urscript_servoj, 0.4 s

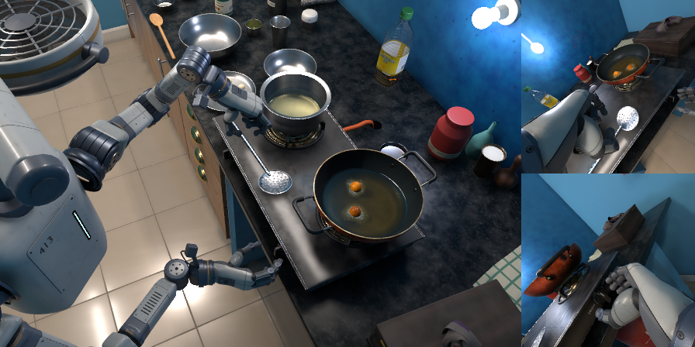R joints 34 -1 -88 79 128 54 -2, 428 229 53, 41 90 -15, 91 -41 -1, 51, tips 15 17 124, 21 87 125, 4 78 125, -13 77 121, -25 65 108. L joints -19 61 68 126 73 -104 28, 310 414 246, 9 -11 -99, -93 -37 -5, 14, tips 18 -26 106, 17 -68 107, 6 -43 74, -10 -40 66, -21 -39 60. Torso joints 558. Camera 578 -249 1049, -20 57 -80, 94 35 1
servoj([0.5890, -0.0235, -1.5322, 1.3858, 2.2411, 0.9460, -0.0371]) # right
rq_move(120) # right
set_thumb([0.015, 0.017, 0.124]) # right
set_index([0.021, 0.087, 0.125]) # right
set_middle([0.004, 0.078, 0.125]) # right
set_ring([-0.013, 0.077, 0.121]) # right
set_little([-0.025, 0.065, 0.108]) # right
servoj([-0.3302, 1.0617, 1.1785, 2.2005, 1.2779, -1.8165, 0.4923]) # left
rq_move(217) # left
set_thumb([0.018, -0.026, 0.106]) # left
set_index([0.017, -0.068, 0.107]) # left
set_middle([0.006, -0.043, 0.074]) # left
set_ring([-0.010, -0.040, 0.066]) # left
set_little([-0.021, -0.039, 0.060]) # left
set_torso([0.558])

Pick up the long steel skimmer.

servoj([0.5336, 0.2346, -1.5466, 1.7767, 2.2542, 1.0439, -0.1450]) # right
rq_move(135) # right
set_thumb([0.015, 0.017, 0.125]) # right
set_index([0.021, 0.077, 0.125]) # right
set_middle([0.004, 0.078, 0.126]) # right
set_ring([-0.013, 0.078, 0.121]) # right
set_little([-0.027, 0.078, 0.109]) # right
servoj([-0.5174, 0.7667, 1.2212, 2.2179, 0.9463, -1.7042, 0.5573]) # left
rq_move(216) # left
set_middle([0.006, -0.043, 0.075]) # left
set_little([-0.021, -0.038, 0.060]) # left
set_torso([0.557])
